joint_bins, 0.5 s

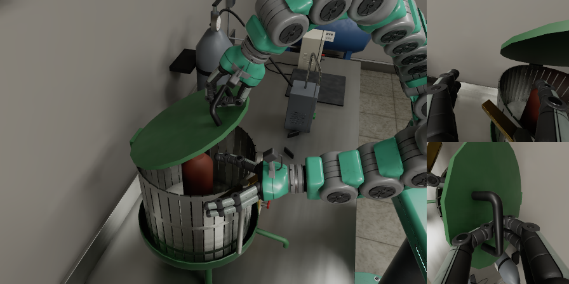R joints 15 11 -21 3 18 34 42, 707 19 1229, 48 -13 -87, 84 -22 50, 0, tips 0 -5 143, 12 0 143, -12 0 144. L joints -4 2 6 36 2 -17 77, 698 169 1129, 98 -6 -17, -7 -100 0, 126, tips 0 75 145, 12 -74 147, -12 -74 147. Camera 678 684 1685, 4 -75 -65, -100 -5 0

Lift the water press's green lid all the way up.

128 128 128 128 128 128 128 1 128 110 139 128 139 134 128 139 134 126 127 129 126 129 129 127 255 128 128 128 128 128 128 128 128 128
